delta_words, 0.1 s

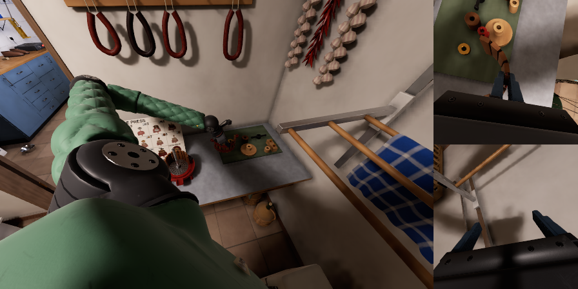R 618 -19 -312, 64 74 18, -1 -23 97, 110. L 69 644 625, 49 86 13, 25 0 -97, 11. Base. Head 46 46. Camera 1619, 0 72 69, 100 0 0

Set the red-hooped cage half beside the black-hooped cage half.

R right 0 L left 33 up 3 near 48 tipaway 0 close 11
